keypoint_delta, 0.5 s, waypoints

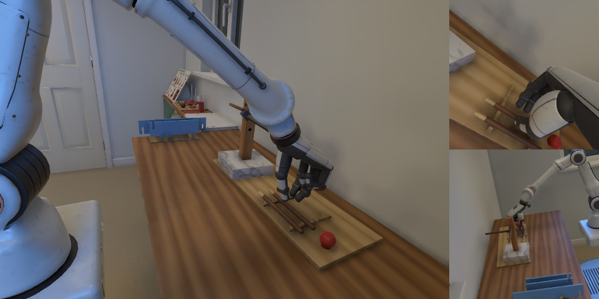R 205 337 533, -1 100 0, 90 1 43, 17, tips 21 47 176, 33 85 178, 9 85 178, -14 57 94, -30 55 84. Base. Camera 404, 2 38 93, 100 -6 0

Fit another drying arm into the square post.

R498533498499501500508500504t500500500m500500500r500500499l500500500 B500500500
